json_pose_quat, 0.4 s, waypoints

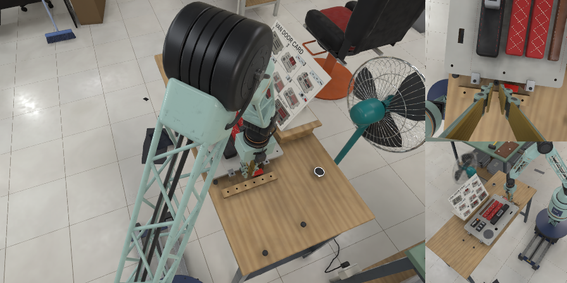R 394 -504 63, 0 0 -100, 0 -100 0, 18. Base. Camera -38 -177 1036, 53 -21 -82, -36 -93 0
{"arm": {"position": [0.394, -0.504, 0.063], "rotation": [0.000, -1.000, 0.002, 0.002], "gripper": 0.018}, "base": [0.000, 0.000, 0.000]}

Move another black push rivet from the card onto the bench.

{"arm": {"position": [0.394, -0.504, 0.040], "rotation": [-0.001, -1.000, 0.002, 0.001]}}
